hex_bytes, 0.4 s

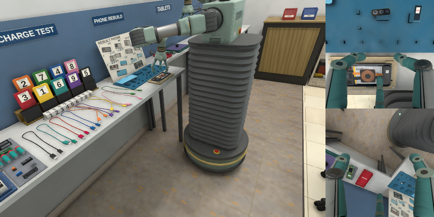R 191 229 1599, 0 100 0, -54 0 -84, 142, tips 0 -82 147, 71 41 147, -71 41 147. L -60 471 1266, -15 98 9, 6 -8 99, 74, tips 0 45 147, 39 -22 147, -39 -22 147. Base. Camera 1310, -4 54 84, 100 8 0

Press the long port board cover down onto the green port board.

80080080080080080000080080080080080080080080080082B81A8088008008007A3800800800800800800800800800800800800
